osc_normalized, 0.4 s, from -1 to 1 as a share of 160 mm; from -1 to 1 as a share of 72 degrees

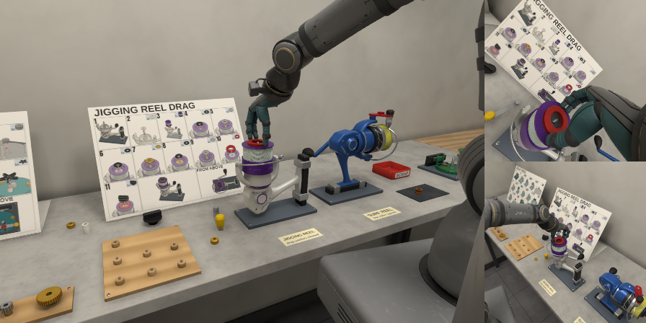R 467 202 210, 1 2 -100, 98 17 2, 50, tips 12 5 104, 20 68 106, 5 67 105. Base. Camera -198 400 390, 92 -22 -33, -23 -97 -1

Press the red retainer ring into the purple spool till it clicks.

[0.003, 0.000, 0.028, 0.000, 0.000, 0.000, -0.21, 0.000, 0.021, 0.000, 0.000, 0.011, 0.000, 0.000, 0.006, 0.000, 0.000, 0.000, 0.000]
